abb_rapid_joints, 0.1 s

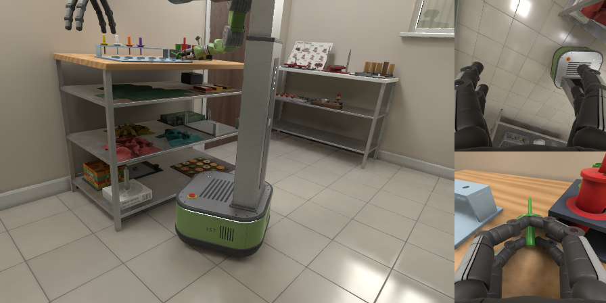R joints 59 -22 33 76 94 -72 25, 477 -455 888, 96 2 -27, 2 -100 0, 0, tips 18 -6 143, 18 5 143, -18 13 146, -18 -12 146. L joints 51 -22 90 48 113 156 152, 333 504 987, 0 0 -100, 0 -100 0, 126, tips 18 74 147, 18 -74 147, -18 -74 147, -18 74 147. Torso joints 738. Base. Camera -342 1299 962, 25 -91 -34, -95 -29 7
T_ROB_R: MoveAbsJ [59.4,-22.5,33.1,76.0,93.6,-71.6,24.6], vmax, fine, tool0;
T_ROB_R: g_MoveTo 0.0;
T_ROB_R: Set_thumb [18.2,-5.9,143.3];
T_ROB_R: Set_index [18.4,5.1,142.6];
T_ROB_R: Set_middle [-18.4,12.5,146.0];
T_ROB_R: Set_ring [-18.4,-12.4,146.1];
T_ROB_L: MoveAbsJ [50.6,-21.9,89.9,47.8,113.0,156.0,152.4], vmax, fine, tool0;
T_ROB_L: g_MoveTo 126.1;
T_ROB_L: Set_thumb [18.4,74.0,146.6];
T_ROB_L: Set_index [18.4,-74.1,146.5];
T_ROB_L: Set_middle [-18.4,-74.1,146.5];
T_ROB_L: Set_ring [-18.4,74.1,146.5];
Set_torso [738.5];
Set_base [0.0,0.0,0.0];

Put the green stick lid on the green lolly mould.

T_ROB_R: g_MoveTo 4.1;
T_ROB_R: Set_thumb [18.2,-11.0,145.3];
T_ROB_R: Set_index [18.4,11.1,145.6];
T_ROB_R: Set_middle [-18.4,8.5,145.0];
T_ROB_R: Set_ring [-18.4,-8.3,145.1];
Set_base [-0.2,0.0,0.0];
